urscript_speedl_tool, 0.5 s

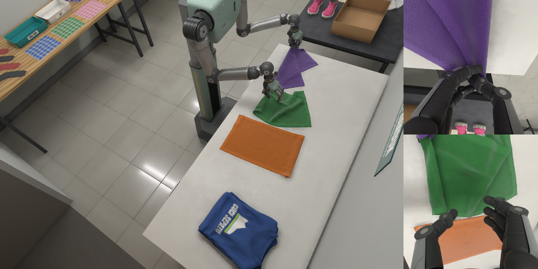R 269 1319 1066, 24 97 -10, 88 -26 -40, 49, tips 0 -35 145, 23 33 147, 0 32 147, -23 33 147. L 514 1407 1621, 19 98 11, -78 9 61, 1, tips 0 7 143, 23 12 141, 0 -12 149, -23 3 143. Base. Camera 2266, -12 84 53, 99 14 0

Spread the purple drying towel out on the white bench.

speedl(in_tool([0.000, 0.000, 0.000, 0.00, 0.00, 0.00]), a=5) # right
rq_move(154) # right
set_thumb([0.000, 0.000, 0.000]) # right
set_index([0.000, 0.000, 0.000]) # right
set_middle([0.000, 0.000, 0.000]) # right
set_ring([0.000, 0.000, 0.000]) # right
speedl(in_tool([0.000, -0.001, -0.001, -0.05, -0.06, 0.01]), a=5) # left
rq_move(255) # left
set_thumb([0.000, 0.000, 0.000]) # left
set_index([0.000, 0.000, 0.000]) # left
set_middle([0.000, 0.000, 0.000]) # left
set_ring([0.000, 0.000, 0.000]) # left
set_base([0.000, 0.000, 0.000])
